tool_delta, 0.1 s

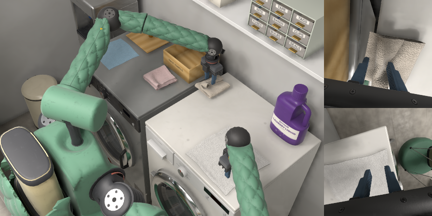R 243 1299 854, 0 100 0, -81 0 -58, 30. L 216 1376 1463, 0 100 0, 57 0 -82, 40. Base. Camera 2265, -2 73 68, 100 2 0

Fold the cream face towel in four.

R500500500 L500492499500500500500 B500500500
